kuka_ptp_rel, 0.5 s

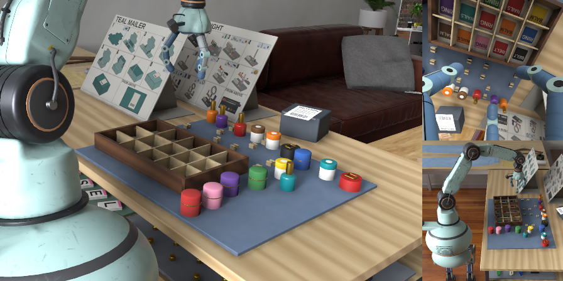R joints 70 26 83 12 67 -66, 189 -506 230, 1 -1 -100, 99 -14 1, 81, tips 0 -55 147, 40 23 146, -40 23 146. Torso joints 188. Base. Camera -789 271 518, 70 -62 -36, -64 -76 6

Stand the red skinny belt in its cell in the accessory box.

PTP_REL {A1 10.91, A2 3.83, A3 -5.08, A4 0.03, A5 3.02, A6 10.36}
GRIP(43.1)
SET_thumb({thumb_x 0.0, thumb_y 17.8, thumb_z -11.5})
SET_index({index_x -12.1, index_y -6.9, index_z -11.5})
SET_middle({middle_x 12.3, middle_y -6.9, middle_z -11.5})
